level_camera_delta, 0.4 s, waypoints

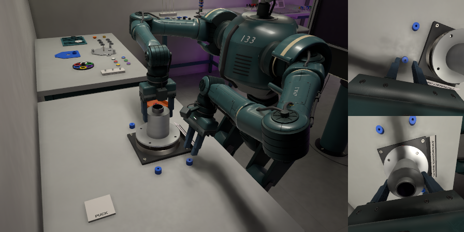R -43 473 797, 0 100 -1, 91 0 41, 80. L 67 529 695, -25 96 -14, -49 0 87, 33. Base. Camera 593, 1 51 86, 100 -2 0

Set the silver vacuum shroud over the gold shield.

R501509500500500500490 L500500500
